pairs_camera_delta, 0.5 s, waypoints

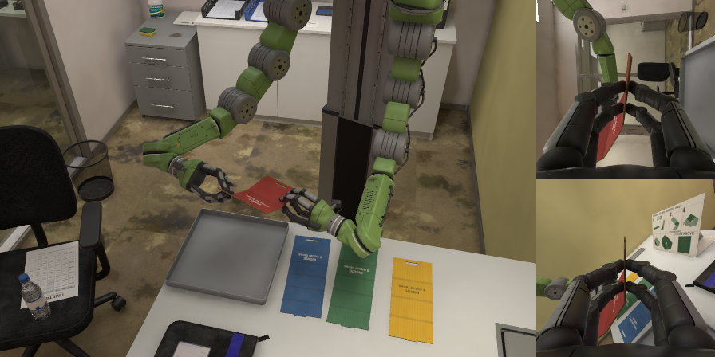R -115 38 1352, 82 42 -39, -50 86 -11, 0, tips 19 -7 145, 18 6 146, -18 5 146, -18 -8 146. L 54 60 1461, -81 -42 40, -9 77 63, 0, tips 18 8 146, 18 -5 146, -18 -7 146, -18 5 145. Base. Camera 1250, -2 -76 -64

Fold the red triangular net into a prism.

R: position x=+4 y=-10 z=+0 rotation rx=-18.0 ry=-9.0 rz=+8.5 thumb thumb_x=+0 thumb_y=+22 thumb_z=-13 index index_x=+0 index_y=-34 index_z=-23 middle middle_x=+0 middle_y=-32 middle_z=-21 ring ring_x=+0 ring_y=+30 ring_z=-19 | L: position x=-5 y=-12 z=-19 rotation rx=+17.9 ry=+9.1 rz=-9.2 thumb thumb_x=+0 thumb_y=-25 thumb_z=-15 index index_x=+0 index_y=+31 index_z=-20 middle middle_x=+0 middle_y=+33 middle_z=-22 ring ring_x=+0 ring_y=-30 ring_z=-20
